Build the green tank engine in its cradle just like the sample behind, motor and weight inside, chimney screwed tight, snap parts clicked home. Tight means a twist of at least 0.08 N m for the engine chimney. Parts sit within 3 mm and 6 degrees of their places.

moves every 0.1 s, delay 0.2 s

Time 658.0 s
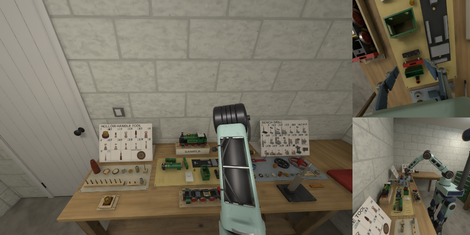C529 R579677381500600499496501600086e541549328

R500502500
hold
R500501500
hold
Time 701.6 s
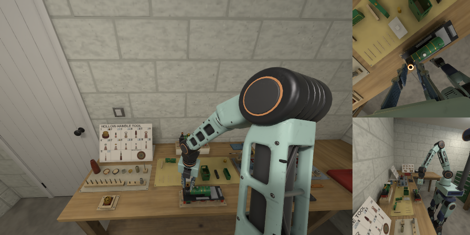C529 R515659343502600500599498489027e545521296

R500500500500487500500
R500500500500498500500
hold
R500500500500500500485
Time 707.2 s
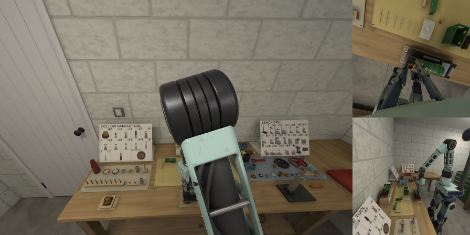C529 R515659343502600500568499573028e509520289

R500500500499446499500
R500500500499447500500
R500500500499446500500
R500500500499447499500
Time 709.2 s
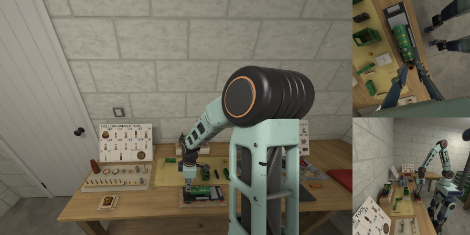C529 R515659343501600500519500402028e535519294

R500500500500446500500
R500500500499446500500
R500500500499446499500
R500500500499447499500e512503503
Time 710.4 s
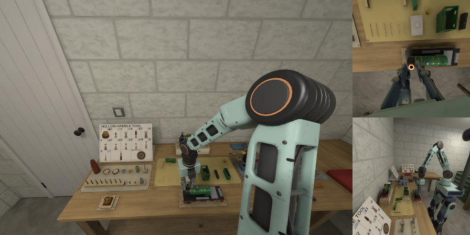C529 R515659343502600500597498525028e547522297

hold
R500500500500501500500
R500500500500518500493
R500500500500540500500
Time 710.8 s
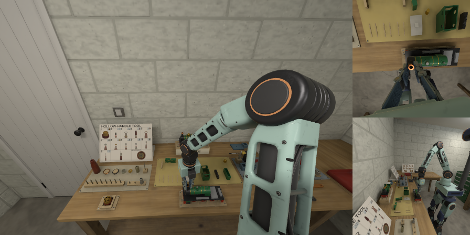C529 R515659343502600500597498524018e547522297

R500500500501552501500
R500500500501554501500
R500500500501555500500
R500500501500555500500
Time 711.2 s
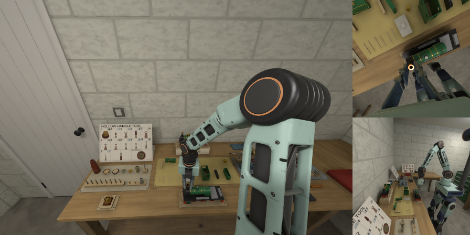C529 R515659343501600500594499465018e541520295

R500500500501554500500
R500500500501555500500
R500500500501553501500
R501500500501553501500
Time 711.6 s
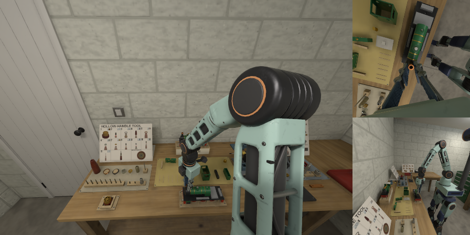C529 R515659343502600500526500404018e535519294

R501500500501554500500
R500500500500555500500
R500501500500554501500
R500500500501553501500
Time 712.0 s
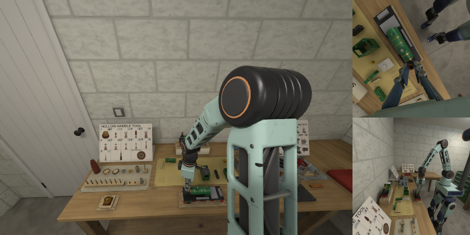C529 R515659343502600500456501410018e530519293

R500500500501554500500
R500500500501555500500
R501500500501555501500
R500500500501554501500
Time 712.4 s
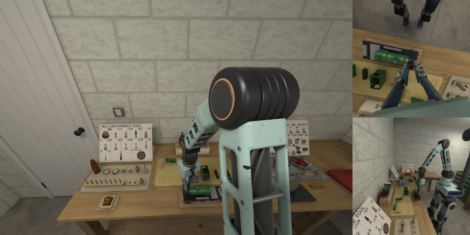C529 R515659344502600500404502471018e524519292

R500500500500554500500
R500500500500554500500
R500500500501553501500
R500500499501555501500
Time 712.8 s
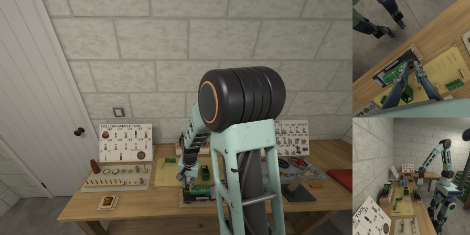C529 R515659343502600500420501560018e520519291

R500500499501555500500
R500500500501555500500
R500500500501554500500
R500500500501554500500
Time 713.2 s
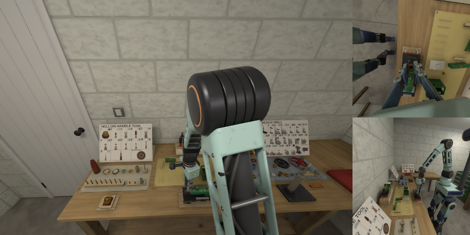C529 R515660343501600500491500600018e514519290

R500500500501554500500
R500500500501553501500
R500500500501541501500
R500500500500526500500
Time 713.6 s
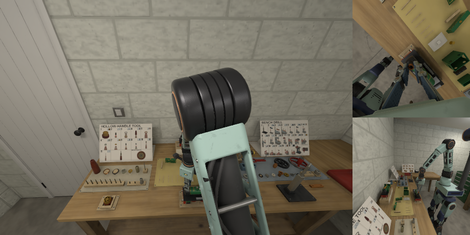C529 R515660343501600500567499575018e508521289

R500500500500518500500
R500500500500516500500
R500500500501516500500
R500500500501516500500
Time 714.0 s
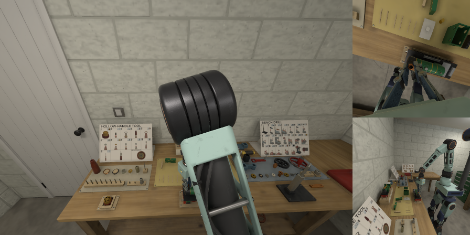C529 R515660343501600500586499552018e505521288

R500500500500516500500
R500500500500516500500
R500500500500516500500
R501500500500516500500
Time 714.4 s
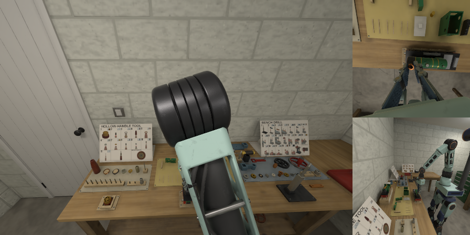C529 R515660343501600500596499529018e503522288

R501500500500516500500
R500500500500516500500e487504498
R500500500500512500500
hold
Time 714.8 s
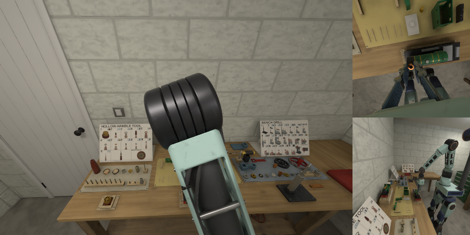C529 R515660343501600500600499506018e500523287

hold
R500500500500500500512
hold
hold
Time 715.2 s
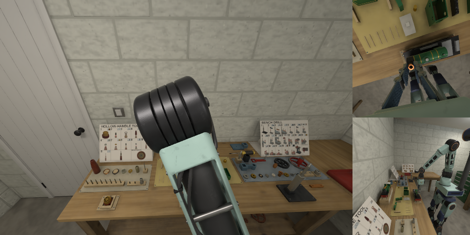C529 R515660343501600500600499499018e499524287

hold
R500499500
R501491500e498498492
R501480500500500500505e497495484
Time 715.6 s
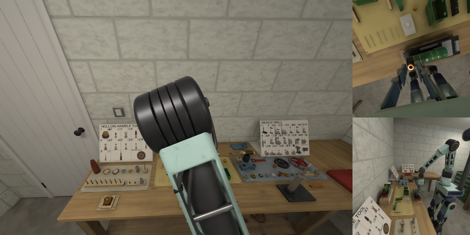C529 R515660343501600500600499499030e499523287

R505480504500498500500e500496490
R513487512500496499500e504499502
R526495522500491499500e508504518
R536500530500485500500
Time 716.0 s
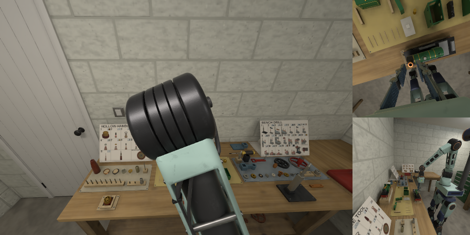C529 R517652345501600501600499501035e499522284

R542504535500482500500
R546508538500480500500
R546511538500480500500
R546513539500479500500
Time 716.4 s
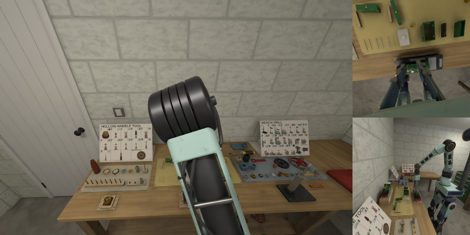C529 R533653358501600500597499524035e505527299

R546513539501479500500
R546513538501479500500
R545514537501480500500
R545515538501480499500
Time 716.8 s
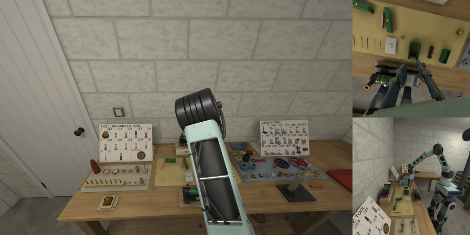C529 R553659375500600499585500553035e518538317

R544516538501480499500
R545516539501479500500
R545517539501480500500
R543518537501481500500
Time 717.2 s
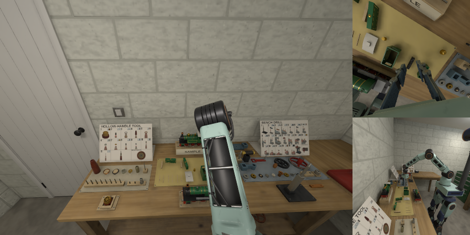C529 R573666392501600499564501577035e534553331

R539517533502482499500
R534517529502485499500
R523513521501491500500
R513511513501496500500
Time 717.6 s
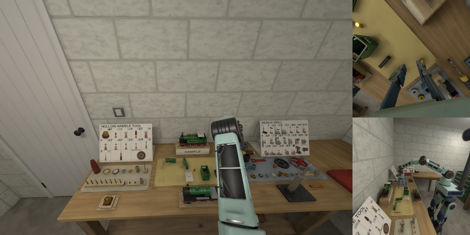C529 R591673407500600499540501591035e550573338

R505507506
R501505502
R500503501
R500503501
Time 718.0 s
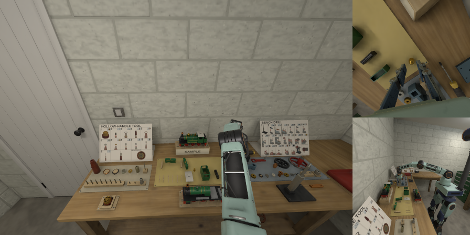C529 R597677412500600500535500594035e555581339

hold
hold
hold
R499510500
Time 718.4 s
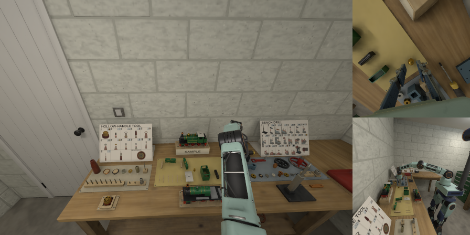C529 R597678412500600500535500594035e555581339

R499519499
R500518499
R501510500
R500509500
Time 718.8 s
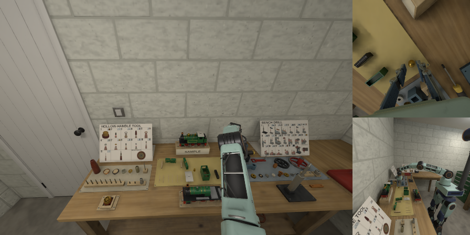C529 R597684411500600500535500594035e555584340

R500511500
R500507501
hold
hold
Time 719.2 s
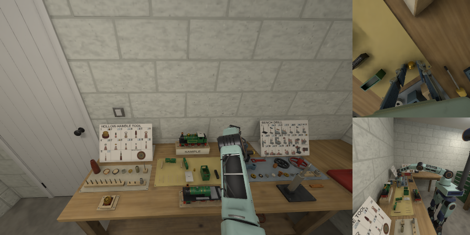C529 R597688412500600500535500594035e556587340

R500500499500499500476
hold
R500500500500500500500
hold
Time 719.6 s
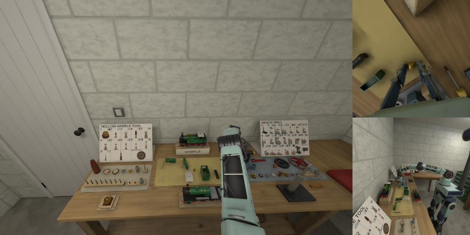C529 R597688412500600500534500594024e556586340

hold
hold
hold
hold
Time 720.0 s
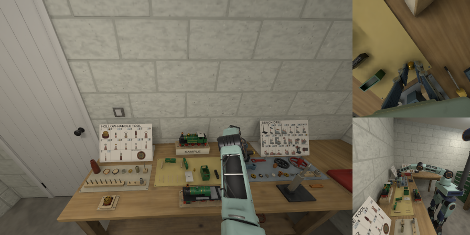C529 R597688412500600500534500594022e556587340

R499496500
R497491498
R487479487500497500500
R475470475500494500500
R466467466500491499500
R463471463498490499500
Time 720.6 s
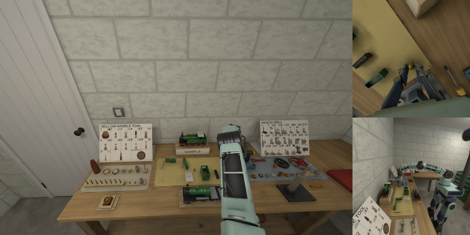C529 R593682408500600501532499595022e549572338

R462476462498490500500
R462480461498489500500
R460481459498488500500
R459482460498489500500
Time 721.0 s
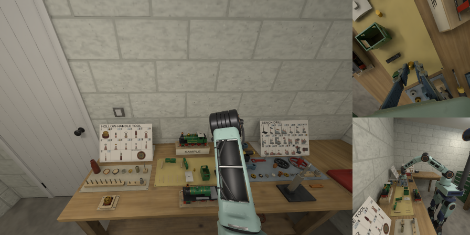C529 R574669389501600501515499599022e536548327

R460483460498489500500
R460484459499488500500
R460485460499488500500
R459485460498489500500
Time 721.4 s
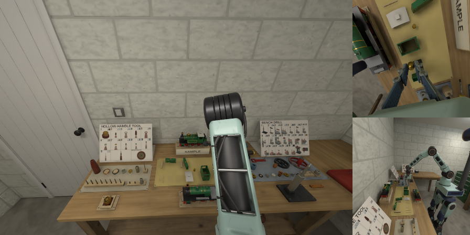C529 R559662374502600501499499600022e527532312

R459488460498489500500
R460491461499489500500
R465495465499490501500
R470498470499491501500
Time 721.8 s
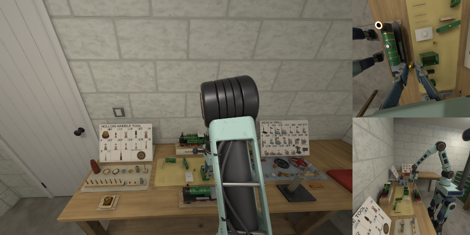C529 R541656356502600501482500598022e522521296

R480502480499495500500
R488504489
R494505496
R499505499
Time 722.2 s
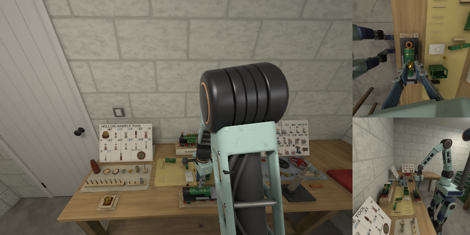C529 R529656344502600500471500596022e520518289

R500504500
R500503500
hold
hold
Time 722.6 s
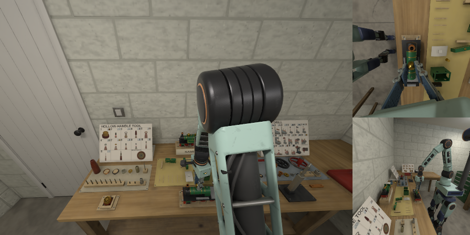C529 R529658344502600500471501596022e519519290

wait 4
R500501501
R500502502499500501500
R500503501
R500504500
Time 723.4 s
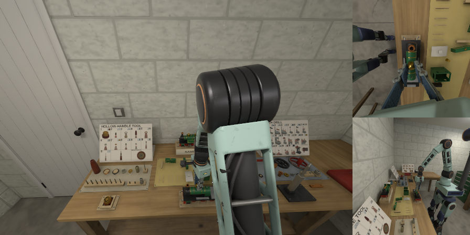C529 R529659344502600499472501596022e520519291

R500504500
R500504500
R500504500
R500504500
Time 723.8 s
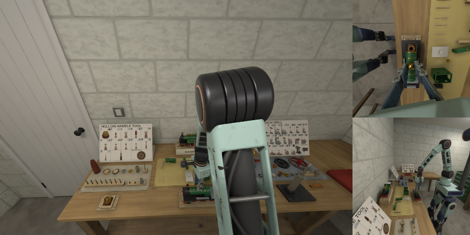C529 R529660344501600499471501596022e519520293

R500505500
R500504500
hold
hold
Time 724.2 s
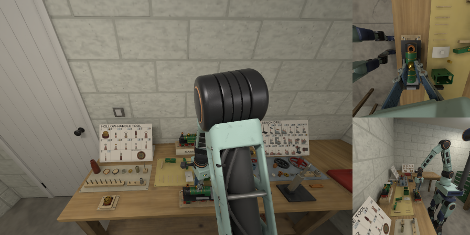C529 R529662344501600499472501596022e519521294

R500504500
R500507500
R500509500
R500510500
R499510500
